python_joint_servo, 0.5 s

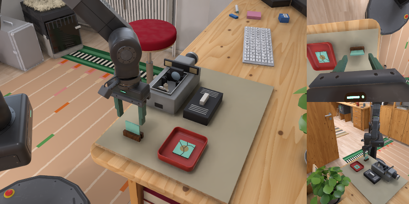R joints 7 39 102 0 39 -50, 476 -120 97, 0 0 -100, -69 73 0, 66. Torso joints 456. Base. Camera 366 -717 642, 22 74 -63, 95 -30 -2
arm.servo_j([0.121, 0.687, 1.775, -0.005, 0.674, -0.872])
arm.gripper.move(0.066)
torso.move(0.456)
base.move(0.000, 0.000, 0.000)

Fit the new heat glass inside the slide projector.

arm.servo_j([0.126, 0.749, 1.776, -0.003, 0.613, -0.870])
arm.gripper.move(0.044)
